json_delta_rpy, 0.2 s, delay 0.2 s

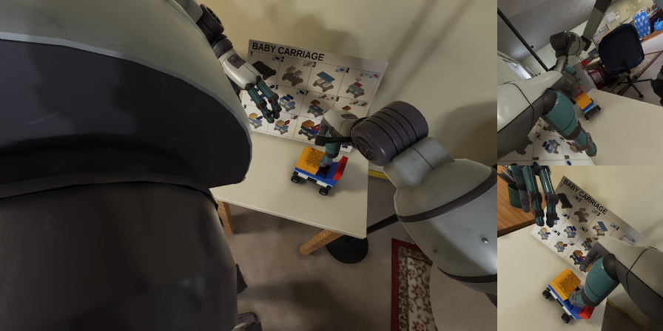R 449 292 922, -5 1 -100, 46 89 -1, 38, tips 22 16 153, 22 93 155, 9 55 93. L 318 474 940, 18 -36 -92, -41 82 -40, 119, tips 21 14 152, 30 -130 153, 6 -130 155. Base. Head 67 62. Camera 131 60 1444, 18 44 -88, 92 -38 0

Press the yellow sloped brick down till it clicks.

{"right": {"position": {"x": -5.7, "y": 4.9, "z": -6.4}, "rotation": {"roll": -0.6, "pitch": -0.8, "yaw": -8.0}, "grip": 0.23, "thumb": {"thumb_x": 0.3, "thumb_y": 4.3, "thumb_z": 0.0}, "index": {"index_x": 0.1, "index_y": -2.5, "index_z": 0.0}}}
